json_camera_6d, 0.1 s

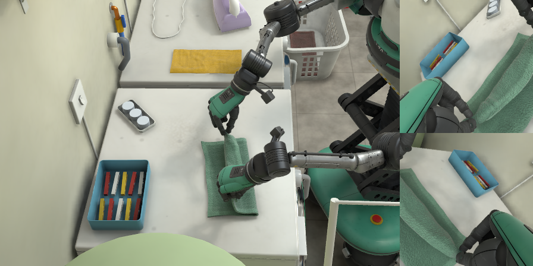R 72 -7 1472, 7 67 74, -92 33 -21, 0, tips 16 39 125, 16 54 126, 6 45 63, -10 43 56, -22 42 51. L 89 157 1325, 7 66 75, 95 18 -25, 0, tips 16 -39 123, 17 -55 124, 7 -45 62, -10 -43 56, -22 -42 51. Camera 1166, -7 -67 -74
{"right": {"position": [0.072, -0.007, 1.472], "rotation": [0.386, 0.669, -0.635, -0.920, 0.331, -0.210], "gripper": 0.000, "thumb": [0.016, 0.039, 0.125], "index": [0.016, 0.054, 0.126], "middle": [0.006, 0.045, 0.063], "ring": [-0.010, 0.043, 0.056], "little": [-0.022, 0.042, 0.051]}, "left": {"position": [0.089, 0.157, 1.325], "rotation": [0.295, -0.729, 0.617, 0.953, 0.176, -0.248], "gripper": 0.000, "thumb": [0.016, -0.039, 0.123], "index": [0.017, -0.055, 0.124], "middle": [0.007, -0.045, 0.062], "ring": [-0.010, -0.043, 0.056], "little": [-0.022, -0.042, 0.051]}}

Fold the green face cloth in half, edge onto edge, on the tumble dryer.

{"right": {"position": [0.053, 0.011, 1.490], "rotation": [0.382, 0.666, -0.641, -0.922, 0.326, -0.211], "gripper": 0.000, "thumb": [0.019, 0.078, 0.105], "index": [0.024, 0.016, 0.104], "middle": [0.006, 0.044, 0.063], "ring": [-0.010, 0.043, 0.056], "little": [-0.021, 0.041, 0.051]}, "left": {"position": [0.069, 0.176, 1.343], "rotation": [0.294, -0.724, 0.624, 0.954, 0.179, -0.242], "gripper": 0.000, "thumb": [0.019, -0.071, 0.107], "index": [0.023, -0.025, 0.107], "middle": [0.006, -0.045, 0.063], "ring": [-0.010, -0.043, 0.056], "little": [-0.021, -0.041, 0.052]}}
